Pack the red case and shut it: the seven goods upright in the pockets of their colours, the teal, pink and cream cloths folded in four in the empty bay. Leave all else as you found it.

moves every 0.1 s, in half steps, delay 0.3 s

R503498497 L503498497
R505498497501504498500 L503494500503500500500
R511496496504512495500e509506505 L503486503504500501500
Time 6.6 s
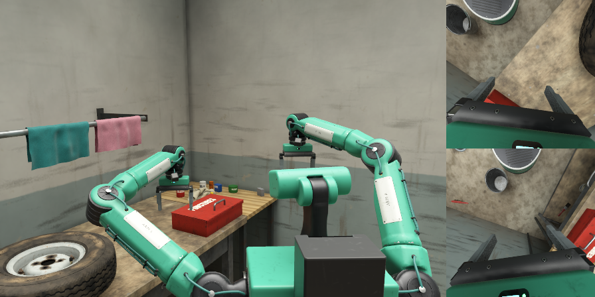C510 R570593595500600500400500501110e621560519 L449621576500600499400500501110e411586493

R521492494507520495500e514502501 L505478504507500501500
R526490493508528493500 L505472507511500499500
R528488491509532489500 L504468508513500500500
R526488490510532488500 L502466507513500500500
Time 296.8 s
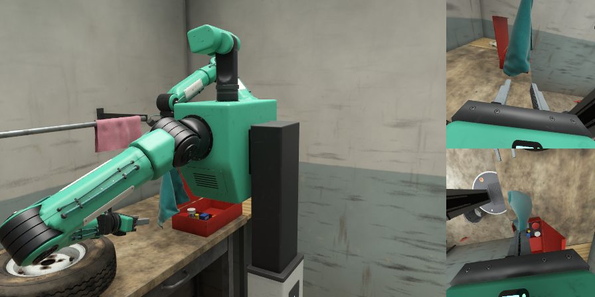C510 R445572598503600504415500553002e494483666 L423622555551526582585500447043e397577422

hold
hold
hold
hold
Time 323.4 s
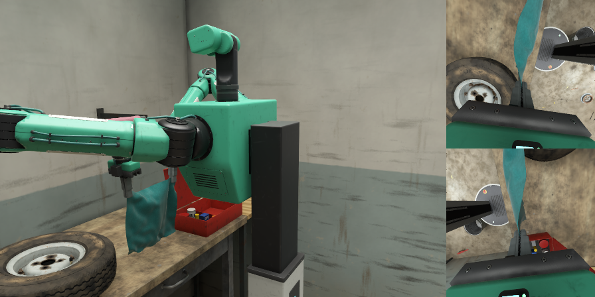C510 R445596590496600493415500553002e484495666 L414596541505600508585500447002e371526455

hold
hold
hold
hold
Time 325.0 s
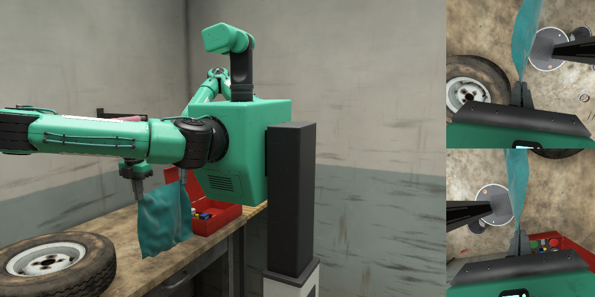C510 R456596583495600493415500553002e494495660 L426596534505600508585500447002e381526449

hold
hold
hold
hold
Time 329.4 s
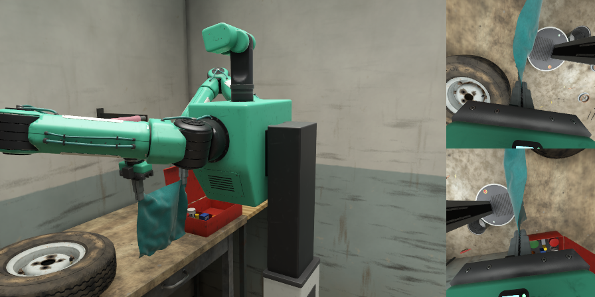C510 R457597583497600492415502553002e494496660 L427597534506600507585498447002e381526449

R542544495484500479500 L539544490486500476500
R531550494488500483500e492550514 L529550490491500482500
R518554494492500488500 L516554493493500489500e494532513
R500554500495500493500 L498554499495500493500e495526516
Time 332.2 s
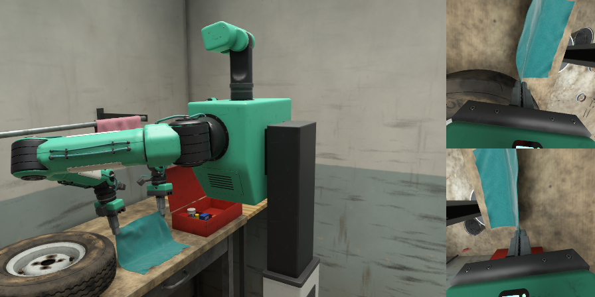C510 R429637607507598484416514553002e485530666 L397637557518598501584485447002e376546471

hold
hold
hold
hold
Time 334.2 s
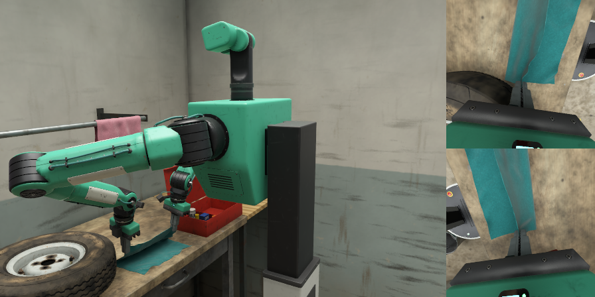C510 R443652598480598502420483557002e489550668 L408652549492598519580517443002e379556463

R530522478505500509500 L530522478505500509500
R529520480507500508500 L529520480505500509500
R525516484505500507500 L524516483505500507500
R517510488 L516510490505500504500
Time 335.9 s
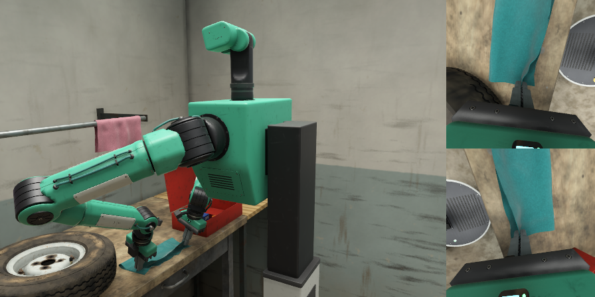C510 R454662590467594511423467555004e489567664 L420662541480594528577533446003e383570457

R512496494 L509496495
R512496494500500500512e494496498 L511498493500500500512
R512498494 L513496493
R511496493 L513496493
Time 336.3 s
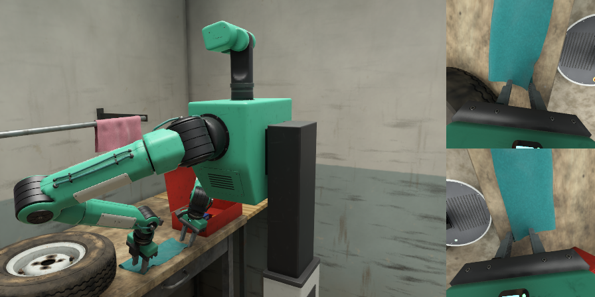C510 R456662589468594511423467555036e490567664 L421662540479594528577533445036e383569458

R511490493 L511490493
R511482493 L509480495
R509466495 L508466496
R507454498 L507456495
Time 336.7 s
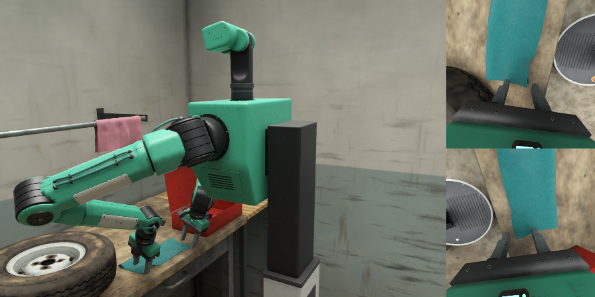C510 R458661588468594511423467555048e489568664 L423661539479594528577533445048e384570457

R503450500 L504450498e493470497
R503454500 L503452500
R501470498 L502470501
L503490500
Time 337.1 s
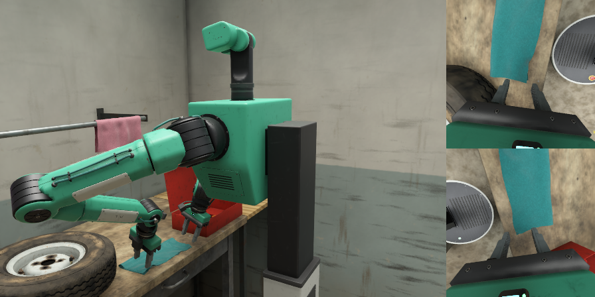C510 R459655587468594511423467555048e489565665 L424655538479594528577533445048e383568455

hold
hold
hold
R506492502495504503500 L504498521495500496500
R511486506488508506497 L506498546491500492496
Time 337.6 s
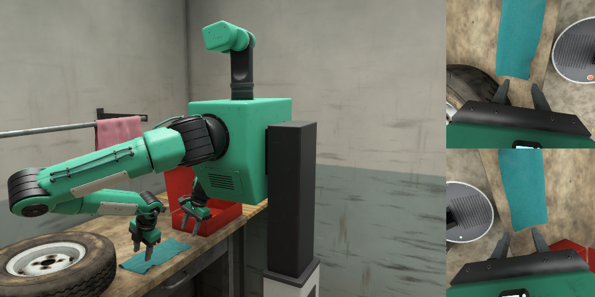C510 R459648587468594511423467555048e489561666 L424648538479594528577533445048e382564454

R514482511481514508500e555494534 L508498570486498489500
R517478514475518508500e569492538 L511498586481496485497
R518474512474518510500e581494540 L511498591480498484500
R520474511474518510500e585496535 L512496590479498485497
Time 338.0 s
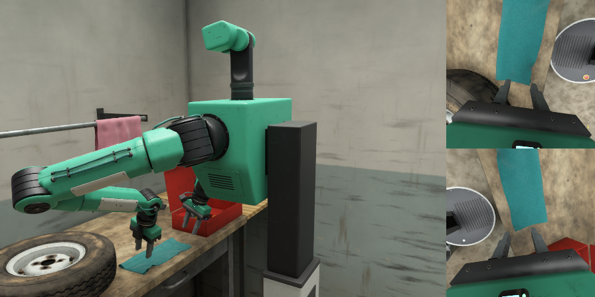C510 R460647587466594508426468559045e493561668 L424649542482595524578529444044e381564461

R518474509474518510500e597504532 L513498585480496486500
R515474510475518508497e607514527 L513500585483498486500
R517474511475520508500 L517508583490500490500
R517474511474520510500 L520514580495500496500
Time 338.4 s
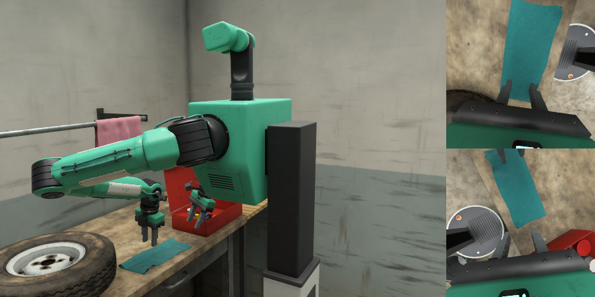C510 R464641591459591493438478575045e509560676 L426649564494600507582509443038e379563485

R515472510476518511500 L522520577
R515474510477518510500e590496506 L525522574
R511478506481514508500e577502500 L525522574503502500500
R507486503486510504500e555504498 L523520573
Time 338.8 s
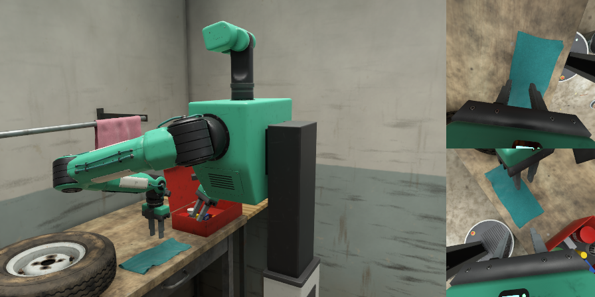C510 R466636593453587484449489586042e531561681 L429651581500600500582500443038e383565506

R504492501 L519516556
L514512537
L506504518
hold
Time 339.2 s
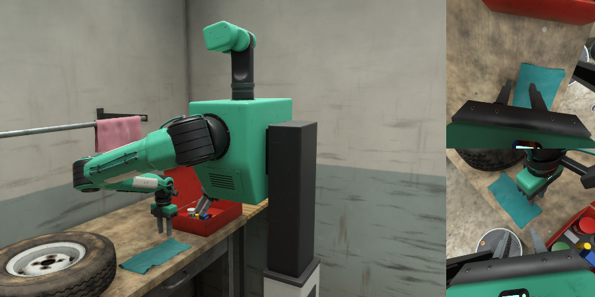C510 R469632596446581477460499592042e548561682 L435656599500600500582500442038e391570521

L500498497500502500500
hold
R500498497499500502500
hold
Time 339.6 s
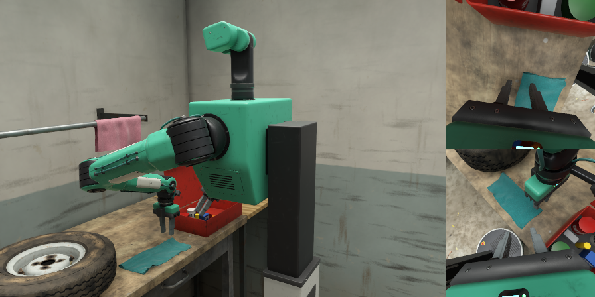C510 R469632596446581477460499592042e549561682 L436657603500600500582500443038e394572526

hold
L501498496
hold
R501500496
R499500494
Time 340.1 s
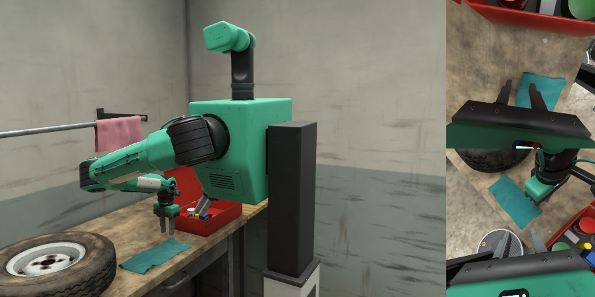C510 R469632596446580476460500592042e549561682 L436657603500600500581500442038e394572526

R499498494
hold
hold
L504512495
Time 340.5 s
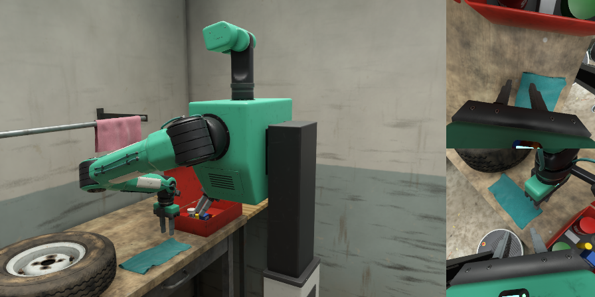C510 R469632595446580476460500592042e549562682 L436657603500600500581500442038e394572526

L507526495502498501500
L508530493
L507526495
L503522497
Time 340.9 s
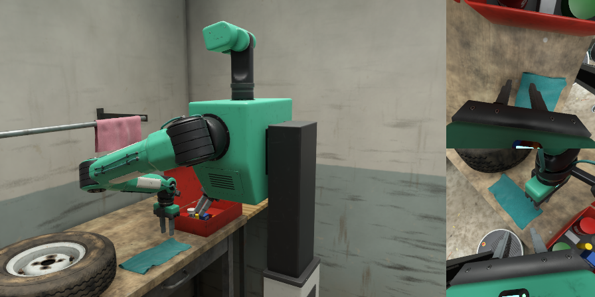C510 R469632595446580476460500592042e549562682 L436659603500600500581500442038e394572526

L501518496
L501512496
L500506497
L500502497
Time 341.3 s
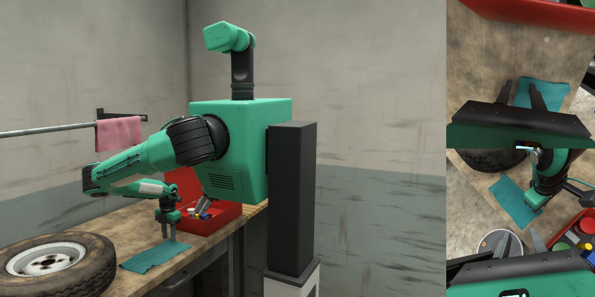C510 R469632595446580476460500592042e549562682 L437665603500600500582500443038e396576526

hold
hold
L501502496500500500494
L505504494
L505504494500500500494
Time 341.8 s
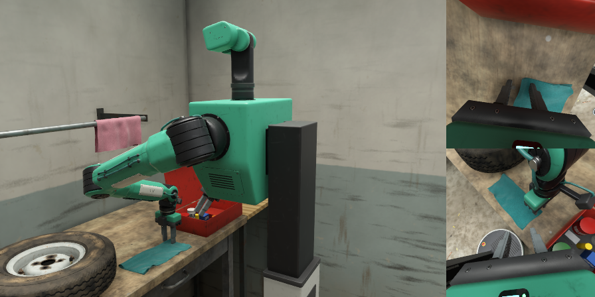C510 R469632595446580476460500592042e549562682 L438666602500600500582500443038e396577526

L506504492
L506504492502500501495
L506504492
L506504492499500502493
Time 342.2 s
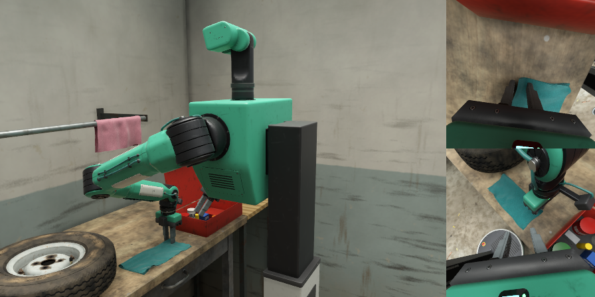C510 R469632595446580476460500592042e549562682 L438667602500600500582500443026e396577526

L508504491
L506504492500500500495
L506504492
L506504492500500500497
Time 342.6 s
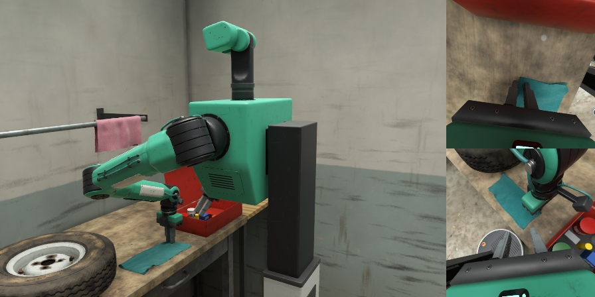C510 R469632595446580476460500592042e549562682 L439667601500600501582500443014e396577526

L508504491
L505504491500500500497
hold
hold
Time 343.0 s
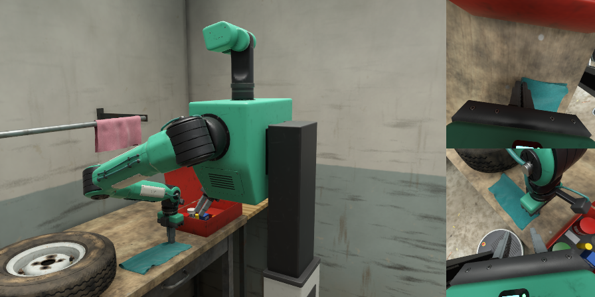C510 R469632595446580476460500592042e549562682 L440667600500600501582500443003e396577525

L501494496
L501486493503502497500
L501474493507504495500e484484487
L500468490508504493500
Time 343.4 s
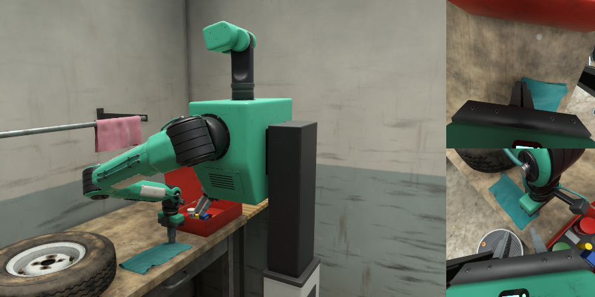C510 R469632595446580476460500592042e549562682 L441666600500600501582500442002e396578525

L502470488510506490500
L502476488514508489500
L502478488516508487500
L502480488516508487500
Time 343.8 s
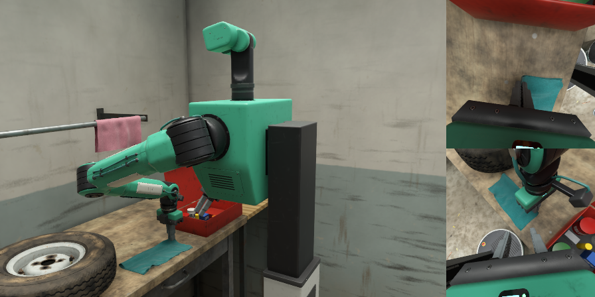C510 R469632595446580476460500592042e549562682 L441662599503600504581500441002e393575522

L502480488516508487500
L502480488516508487500
L501480486516508487500
L501480486516510487500
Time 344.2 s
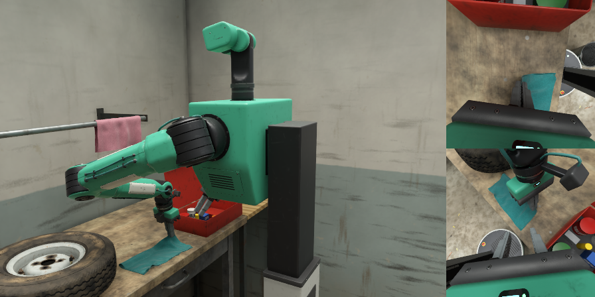C510 R469632595446580476460500592042e549562682 L441657597514598516576499435002e389574513

L501482486514510486500
L501482486514510486500
L503482487514510486500
L501482486513510484500
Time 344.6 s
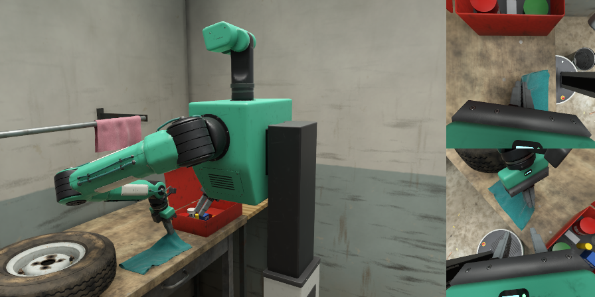C510 R469632595446580476460500592042e549562682 L441653594525593526572500430002e385574503

L500484484513512484500
L503484484513512484500
L503482484513510484500
L503484484511510486500
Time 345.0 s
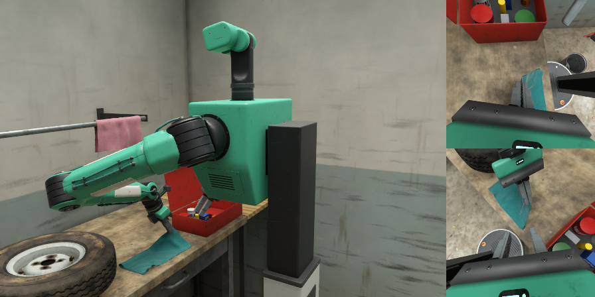C510 R469632595446580476460500592042e549562682 L442649592536588532567499426002e384575493

L500486487510508490500
L502490491506506492500
L502494494504504495500
hold
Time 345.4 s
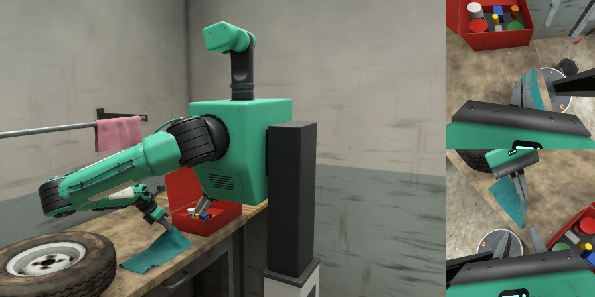C510 R469632595446580476460500592042e549562682 L442646589548580536561499421002e384577485

hold
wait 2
R489510494494504501496
R476524491489508501493
R463538491485512503495
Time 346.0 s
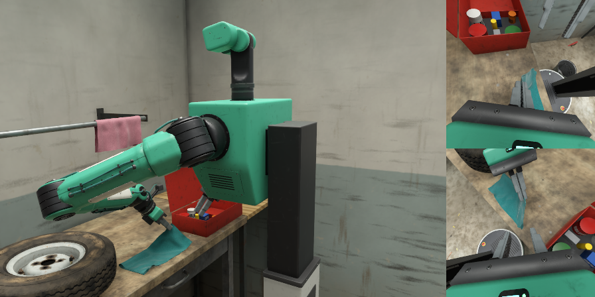C510 R469632595446580476460500592042e549562682 L442645588552577538559500419002e384578482

R456546490481514505495e490550484
R456544488481514505500e502564478
R462540487485512503500e506566474
R470532489e498550480
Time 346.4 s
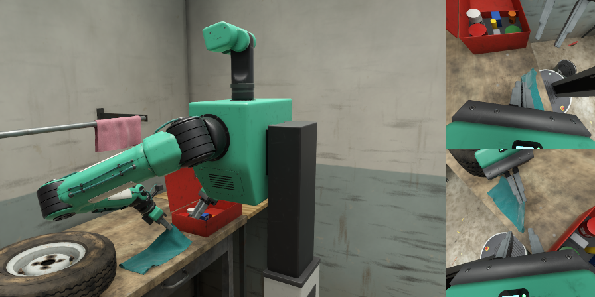C510 R465635594444579474463505593033e547567681 L442645588552577538559500419002e384578482

R479524488e490534487
R483520489499500502500
R483520489
R483520489
